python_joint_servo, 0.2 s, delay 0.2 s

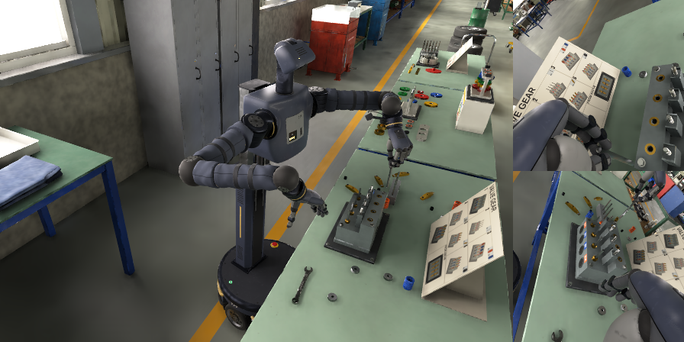R joints 64 84 -52 104 122 -82 -58, 420 -370 1089, 0 0 -100, 21 98 0, 96, tips 15 -12 123, 21 106 124, 4 106 125, -13 107 122, -28 104 102. L joints 89 45 -72 115 74 -76 37, 512 100 1120, 0 0 -100, -83 56 0, 0, tips 15 -39 124, 24 -54 125, 6 -52 125, -10 -41 63, -21 -39 57. Torso joints 729. Base. Camera 883 -1178 1823, -54 66 -53, 76 65 3
right.servo_j([1.115, 1.474, -0.912, 1.807, 2.132, -1.435, -1.018])
right.gripper.move(0.096)
right.move_thumb(0.015, -0.012, 0.123)
right.move_index(0.021, 0.106, 0.124)
right.move_middle(0.004, 0.106, 0.125)
right.move_ring(-0.013, 0.107, 0.122)
right.move_little(-0.028, 0.104, 0.102)
left.servo_j([1.545, 0.785, -1.257, 2.008, 1.299, -1.322, 0.637])
left.gripper.move(0.000)
left.move_thumb(0.015, -0.039, 0.124)
left.move_index(0.024, -0.054, 0.125)
left.move_middle(0.006, -0.052, 0.125)
left.move_ring(-0.010, -0.041, 0.063)
left.move_little(-0.021, -0.039, 0.057)
torso.move(0.729)
base.move(0.000, 0.000, 0.000)

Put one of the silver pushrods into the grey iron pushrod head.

right.servo_j([1.116, 1.475, -0.911, 1.808, 2.133, -1.435, -1.018])
left.servo_j([1.577, 0.527, -1.265, 1.848, 1.282, -1.337, 0.631])
left.move_thumb(0.015, -0.042, 0.124)
left.move_index(0.023, -0.052, 0.124)
left.move_middle(0.006, -0.051, 0.125)
left.move_ring(-0.010, -0.041, 0.064)
